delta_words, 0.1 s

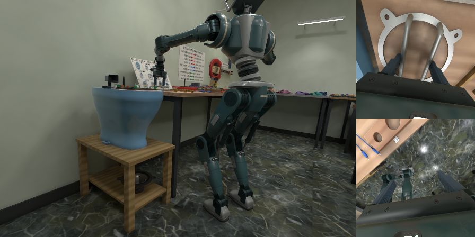R 485 -177 1612, 0 100 -1, 86 0 51, 110. L -149 15 1463, 0 100 -1, 70 0 71, 73. Base. Camera 846, 1 18 98, 100 -5 0

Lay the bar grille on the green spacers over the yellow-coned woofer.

R right 0 tipaway 0 L up 28 away 1 tipaway 0 close 15 B500500500
